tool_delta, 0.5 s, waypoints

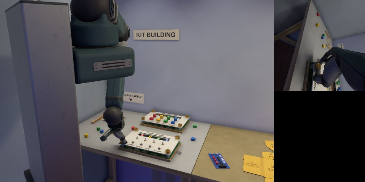R -70 514 972, 43 88 20, -42 0 91, 7, tips 17 31 107, 18 62 109, 7 43 64. Base. Camera 550, 0 26 97, 100 1 0

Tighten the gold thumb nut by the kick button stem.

R503497501513530534493t504525484i506474481m500501499 B500500500
